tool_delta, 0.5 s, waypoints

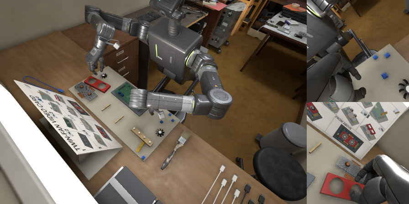R -257 609 632, 0 100 0, -66 0 -75, 10, tips 15 29 124, 15 64 126, 6 44 74, -10 40 66, -21 39 60. L 63 654 414, -1 100 0, -65 0 -76, 9, tips 15 -30 124, 15 -64 125, 6 -44 74, -10 -41 65, -21 -39 60. Base. Camera 1531, 7 81 58, 100 -9 0

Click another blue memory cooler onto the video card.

R500501501500500500501i500500500m500500499r500500500l500500500 L548492521501500501501t500500500i500500500m500500499r500500500l501500500 B500500500
